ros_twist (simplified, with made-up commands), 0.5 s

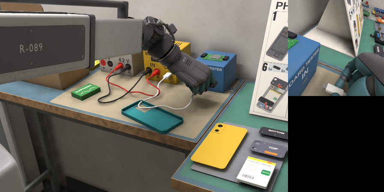R 772 -74 30, 38 2 -92, -4 -100 -3, 0, tips 17 37 104, 19 57 103, 7 32 71, -8 29 64, -17 31 57. Base. Camera -91 -433 505, 75 48 -46, 50 -86 -8

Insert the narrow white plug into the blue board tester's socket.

twist: {linear: {x: 0.028, y: -0.002, z: -0.012}, angular: {x: 0.00, y: -0.03, z: 0.03}}
gripper: {position: 0.000}
thumb: {thumb_x: 0.001, thumb_y: 0.001, thumb_z: -0.002}
index: {index_x: 0.000, index_y: 0.002, index_z: 0.002}
middle: {middle_x: 0.000, middle_y: 0.001, middle_z: -0.002}
ring: {ring_x: 0.000, ring_y: 0.000, ring_z: 0.000}
little: {little_x: 0.000, little_y: 0.000, little_z: 0.000}
cmd_vel: {linear: {x: 0.000, y: 0.000}, angular: {z: 0.000}}
